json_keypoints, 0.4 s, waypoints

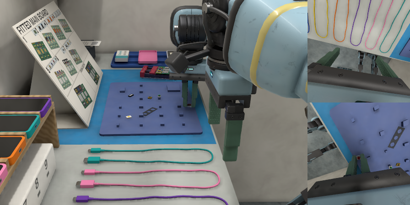R 404 -149 31, -1 -1 -100, 98 -19 -1, 12. L 404 226 142, 0 0 -100, 0 -100 0, 110. Base. Camera 537 722 426, -3 -91 -41, -100 4 0
{"right": {"points": [405.0, -148.3, 150.9, 388.1, -146.1, 31.0, 419.8, -152.2, 30.8]}, "left": {"points": [404.5, 225.9, 261.5, 404.5, 160.8, 141.6, 404.5, 290.8, 141.5]}, "base": [0.0, 0.0, 0.000]}

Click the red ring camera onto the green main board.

{"right": {"points": [418.8, -217.0, 173.8, 403.5, -214.9, 53.9, 432.5, -220.8, 53.7]}, "base": [0.2, 0.0, 0.000]}
